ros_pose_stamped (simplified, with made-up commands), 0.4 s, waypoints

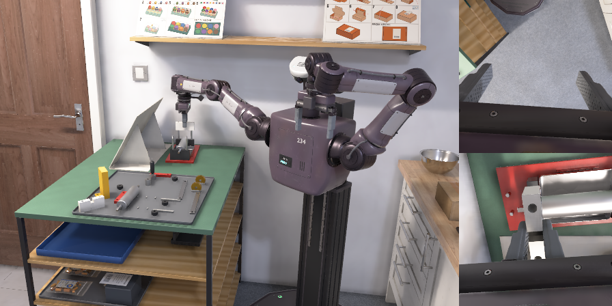R -18 -827 147, 0 0 -100, 74 67 0, 17. L 259 164 384, 0 0 -100, 0 100 0, 110. Base. Camera 1413 961 779, -66 -67 -33, -72 70 2
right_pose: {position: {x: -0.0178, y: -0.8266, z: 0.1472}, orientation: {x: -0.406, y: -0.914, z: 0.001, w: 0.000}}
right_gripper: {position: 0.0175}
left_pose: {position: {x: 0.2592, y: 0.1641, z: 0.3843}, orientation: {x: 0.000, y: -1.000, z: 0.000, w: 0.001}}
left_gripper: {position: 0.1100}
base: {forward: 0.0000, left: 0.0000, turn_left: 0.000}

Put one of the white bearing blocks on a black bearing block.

right_pose: {position: {x: -0.0174, y: -0.8269, z: 0.1197}, orientation: {x: -0.406, y: -0.914, z: 0.001, w: 0.000}}
right_gripper: {position: 0.0003}
left_pose: {position: {x: 0.2591, y: 0.1640, z: 0.3843}, orientation: {x: 0.000, y: -1.000, z: -0.001, w: 0.001}}
base: {forward: 0.0000, left: 0.0001, turn_left: 0.000}
